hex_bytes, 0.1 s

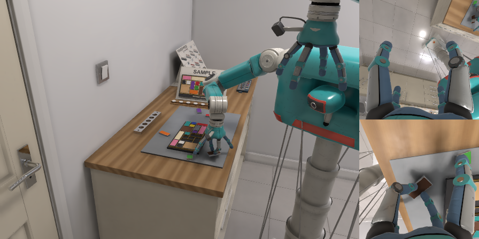R 158 654 1069, 0 100 1, -32 -1 95, 13, tips 0 -13 122, 86 0 116, 0 13 122, -84 0 118. L 298 194 639, 0 100 0, -69 0 73, 126, tips 0 73 123, 73 0 123, 0 -73 123, -73 0 123. Base. Camera 695, 1 43 90, 100 -2 0

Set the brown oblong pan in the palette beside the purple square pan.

80B8587B18007FF856FF68008008007E8800809800800800800800800800800800800800800000800800800800800800800800800800800800800800800
